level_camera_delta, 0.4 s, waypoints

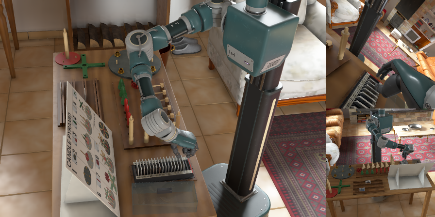R 126 1071 1065, 5 100 2, 96 -6 29, 17, tips 15 30 124, 24 62 125, 6 62 126, -10 42 58, -22 41 53. Base. Camera 1155, 3 63 78, 100 -5 0

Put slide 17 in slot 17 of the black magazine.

R452383539500536499503t500499500i500502500m500502500r500500505l500499504 B500500500
